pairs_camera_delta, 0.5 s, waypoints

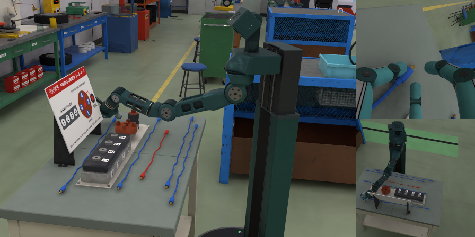R -353 -26 2286, -1 25 97, 88 -46 13, 32, tips 0 -24 153, 21 12 153, -21 12 153. Base. Camera 1659, 3 -94 -34

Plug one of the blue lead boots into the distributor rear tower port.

position x=+4 y=+18 z=+16 rotation rx=-0.2 ry=-1.1 rz=-0.9 grip=-1 index index_x=+0 index_y=+0 index_z=+0 middle middle_x=+0 middle_y=+0 middle_z=+0 | base forward=+0 left=+0 turn_left=+0.0
